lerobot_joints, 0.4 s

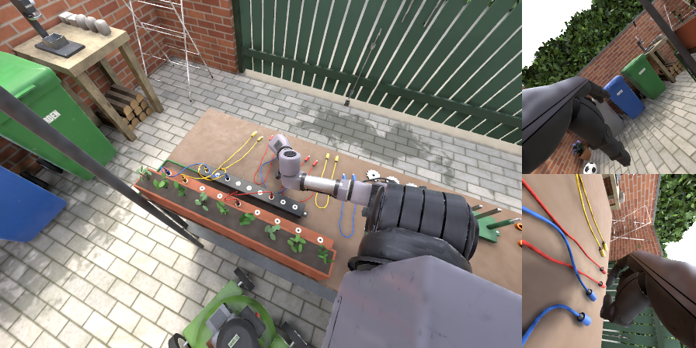R joints -21 36 97 -28 -57 39, 359 -601 45, -11 -66 -74, 94 -31 13, 5, tips 16 32 109, 22 61 109, 5 43 74, -11 40 66, -27 38 59. L joints -30 24 129 1 -27 15, 416 322 138, 55 1 -83, -82 16 -54, 96, tips 15 12 123, 26 -105 124, 5 -106 125, -16 -106 122, -40 -102 103. Torso joints 526. Base. Head -63 60. Camera 190 -59 782, 23 -44 -87, -89 -45 0
{"right_j1.pos": -21.2, "right_j2.pos": 36.4, "right_j3.pos": 96.8, "right_j4.pos": -27.9, "right_j5.pos": -56.7, "right_j6.pos": 39.2, "right_grip.pos": 5, "right_thumb_x.pos": 15.5, "right_thumb_y.pos": 32.0, "right_thumb_z.pos": 108.5, "right_index_x.pos": 22.1, "right_index_y.pos": 60.8, "right_index_z.pos": 109.4, "right_middle_x.pos": 5.0, "right_middle_y.pos": 43.3, "right_middle_z.pos": 73.8, "right_ring_x.pos": -11.3, "right_ring_y.pos": 39.8, "right_ring_z.pos": 65.9, "right_little_x.pos": -27.0, "right_little_y.pos": 37.5, "right_little_z.pos": 59.1, "left_j1.pos": -30.0, "left_j2.pos": 24.1, "left_j3.pos": 128.7, "left_j4.pos": 1.4, "left_j5.pos": -27.4, "left_j6.pos": 14.5, "left_grip.pos": 100, "left_thumb_x.pos": 15.0, "left_thumb_y.pos": 12.0, "left_thumb_z.pos": 123.1, "left_index_x.pos": 25.9, "left_index_y.pos": -105.4, "left_index_z.pos": 124.4, "left_middle_x.pos": 5.0, "left_middle_y.pos": -106.2, "left_middle_z.pos": 125.3, "left_ring_x.pos": -16.1, "left_ring_y.pos": -106.3, "left_ring_z.pos": 121.7, "left_little_x.pos": -39.7, "left_little_y.pos": -102.0, "left_little_z.pos": 103.2, "t1.pos": 526.0, "forward.pos": 0.0, "left.pos": 0.0, "turn_left.pos": 0.0, "pan.pos": -63.0, "tilt.pos": 60.2}

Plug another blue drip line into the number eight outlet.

{"right_j1.pos": -18.9, "right_j2.pos": 32.1, "right_j3.pos": 89.0, "right_j4.pos": -33.5, "right_j5.pos": -50.4, "right_j6.pos": 41.1, "right_grip.pos": 0, "right_thumb_x.pos": 16.6, "right_thumb_y.pos": 38.4, "right_thumb_z.pos": 106.5, "right_index_x.pos": 22.1, "right_index_y.pos": 56.6, "right_index_z.pos": 107.4, "right_middle_x.pos": 5.0, "right_middle_y.pos": 43.3, "right_middle_z.pos": 71.8, "right_ring_x.pos": -11.3, "right_ring_y.pos": 40.8, "right_ring_z.pos": 63.9, "right_little_x.pos": -27.0, "right_little_y.pos": 37.5, "right_little_z.pos": 57.1, "left_j1.pos": -30.0, "left_j2.pos": 24.0, "left_j3.pos": 128.7, "left_j4.pos": 1.5, "left_j5.pos": -27.5, "left_j6.pos": 14.3, "left_grip.pos": 100, "left_thumb_x.pos": 15.0, "left_thumb_y.pos": 11.9, "left_thumb_z.pos": 123.1, "left_index_x.pos": 25.9, "left_index_y.pos": -105.4, "left_index_z.pos": 124.4, "left_middle_x.pos": 5.0, "left_middle_y.pos": -106.2, "left_middle_z.pos": 125.3, "left_ring_x.pos": -16.1, "left_ring_y.pos": -106.3, "left_ring_z.pos": 121.7, "left_little_x.pos": -39.7, "left_little_y.pos": -102.0, "left_little_z.pos": 103.2, "t1.pos": 526.0, "forward.pos": 0.0, "left.pos": 0.0, "turn_left.pos": 0.0, "pan.pos": -62.9, "tilt.pos": 60.2}
